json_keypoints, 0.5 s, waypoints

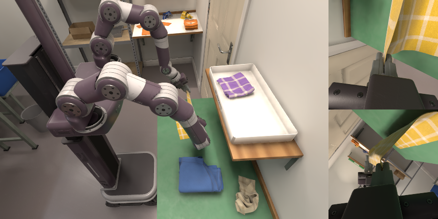R 483 -18 907, -1 89 -46, -61 -36 -70, 2. L 480 222 896, 57 0 -82, -82 0 -57, 6. Base. Camera 371 -630 1653, -4 68 -73, 100 -2 -7
{"right": {"points": [483.7, -124.9, 961.3, 489.6, -14.0, 914.4, 476.2, -22.0, 899.0]}, "left": {"points": [412.6, 221.9, 995.2, 469.8, 221.8, 889.0, 491.1, 221.8, 903.6]}, "base": [0.0, 0.0, 0.000]}

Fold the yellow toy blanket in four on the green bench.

{"right": {"points": [515.8, -124.5, 931.1, 522.1, -15.0, 881.4, 509.9, -22.7, 867.0]}, "left": {"points": [446.1, 222.3, 962.4, 504.6, 222.4, 857.0, 523.9, 222.3, 870.3]}, "base": [0.0, 0.1, 0.000]}
